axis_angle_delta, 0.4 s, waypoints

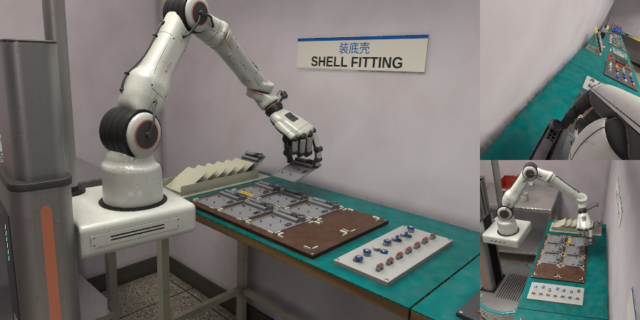R 701 39 117, 24 3 -97, 20 -98 2, 60, tips 21 10 177, 21 120 178, 9 64 89, -14 60 79, -31 60 72. Base. Camera -341 -998 456, 58 78 -23, 81 -59 2

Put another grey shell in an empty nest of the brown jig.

position: -2.1 -14.8 -1.8; rotation: -0.16 0.99 0.00 7.7; gripper: 4.5; thumb: 0.1 2.1 -0.1; index: 0.2 -2.1 -0.1; middle: 0.0 0.0 0.0; ring: 0.0 0.0 0.0; little: 0.1 0.0 0.0
base: 0.0 0.0 0.0
